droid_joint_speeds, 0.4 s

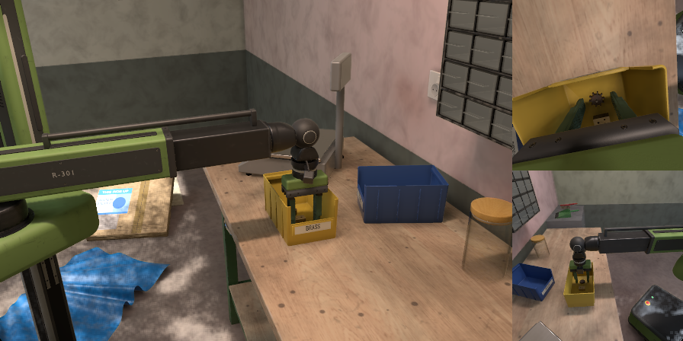R joints -53 205 0 -90 91, 487 577 781, 0 -1 -100, -62 -78 1, 57. Torso joints 537. Camera 1076 -394 1423, -56 73 -39, 80 59 -4

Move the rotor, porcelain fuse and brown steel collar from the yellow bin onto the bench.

[0.00, -0.003, 0.00, 0.01, 0.00, 1.00, 0.000]
